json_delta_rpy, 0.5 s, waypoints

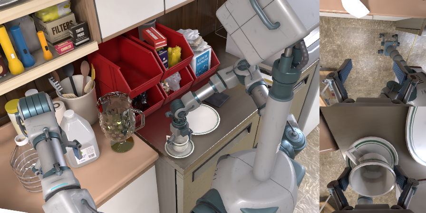R 470 -171 37, -1 0 -100, -17 -99 0, 96. L 366 396 479, 0 0 -100, 0 -100 0, 96. Base. Camera -224 539 1158, 57 -49 -66, -69 -72 -5

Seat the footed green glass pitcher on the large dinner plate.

{"right": {"position": {"x": 1.5, "y": 0.8, "z": 73.7}, "rotation": {"roll": 0.0, "pitch": -0.1, "yaw": -0.5}}, "left": {"position": {"x": -0.6, "y": 0.1, "z": 0.2}, "rotation": {"roll": 0.1, "pitch": 0.0, "yaw": 0.0}}, "base": {"forward": 0.1, "left": -0.1, "turn_left": 0.0}}
